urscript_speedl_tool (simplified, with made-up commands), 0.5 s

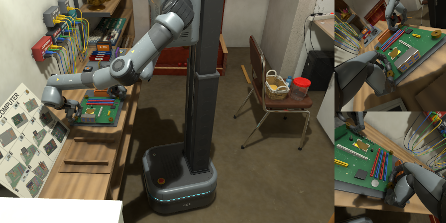R -269 842 1257, 0 100 1, -94 -1 34, 9, tips 17 28 107, 25 63 108, 6 44 67, -13 41 60. L -449 840 1070, 0 100 0, -17 0 -99, 8, tips 17 -30 107, 25 -64 109, 6 -45 63, -14 -43 56. Base. Camera 872, 0 60 80, 100 0 0

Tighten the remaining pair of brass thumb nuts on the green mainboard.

right: speedl(in_tool([0.005, 0.003, 0.000, -0.02, 0.00, -1.53]), a=5)
right: rq_move(255)
right: set_thumb([0.004, 0.026, -0.010])
right: set_index([-0.002, -0.021, -0.012])
right: set_middle([0.000, 0.000, 0.011])
right: set_ring([0.000, -0.002, 0.009])
left: speedl(in_tool([0.003, 0.006, 0.005, -0.02, -0.01, -1.53]), a=5)
left: rq_move(255)
left: set_thumb([0.002, -0.017, -0.006])
left: set_index([-0.001, 0.014, -0.006])
left: set_middle([0.000, 0.002, 0.019])
left: set_ring([0.000, 0.007, 0.017])
set_base([0.000, 0.000, 0.000])
